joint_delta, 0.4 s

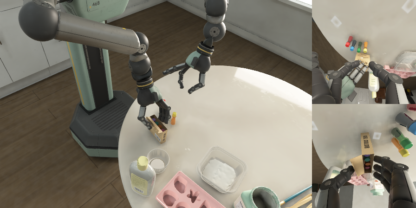R joints 102 28 -118 104 -62 -25 82, 622 -153 94, 50 -7 -86, 15 99 0, 45, tips 0 -32 145, 23 30 147, 0 31 147, -23 30 147. L joints 99 22 -100 77 -63 23 -23, 621 11 175, 0 -43 -90, 99 10 -5, 22, tips 0 21 145, 23 -103 129, 0 -19 147, -23 -103 129. Torso joints 666. Camera 992 -564 793, -46 50 -73, 69 72 5

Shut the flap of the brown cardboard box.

R506419495453414524529493t500505499i500497500m500496500r500496500 L500500500500500500500501t500500500i500500500m500500500r500500500
